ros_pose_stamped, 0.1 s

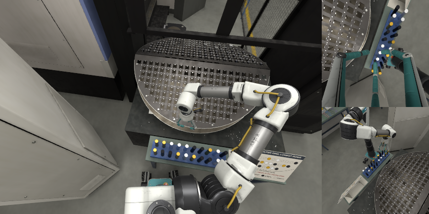R 410 -192 439, 0 -17 -98, -93 36 -6, 43, tips 0 -28 200, 24 14 200, -24 14 200. Base. Camera 41 -11 1366, 48 -1 -88, -4 -100 0
pose: {position: {x: 0.4095, y: -0.1918, z: 0.4385}, orientation: {x: 0.562, y: -0.823, z: 0.071, w: 0.051}}
gripper: {position: 0.0431}
thumb: {thumb_x: 0.0000, thumb_y: -0.0278, thumb_z: 0.1998}
index: {index_x: 0.0244, index_y: 0.0139, index_z: 0.1998}
middle: {middle_x: -0.0244, middle_y: 0.0139, middle_z: 0.1998}
base: {forward: 0.0000, left: 0.0000, turn_left: 0.000}

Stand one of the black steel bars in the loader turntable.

pose: {position: {x: 0.4079, y: -0.1769, z: 0.3954}, orientation: {x: 0.756, y: -0.648, z: 0.063, w: 0.065}}
thumb: {thumb_x: 0.0000, thumb_y: -0.0280, thumb_z: 0.1998}
index: {index_x: 0.0243, index_y: 0.0138, index_z: 0.1999}
middle: {middle_x: -0.0244, middle_y: 0.0137, middle_z: 0.1999}
base: {forward: 0.0000, left: 0.0001, turn_left: 0.000}
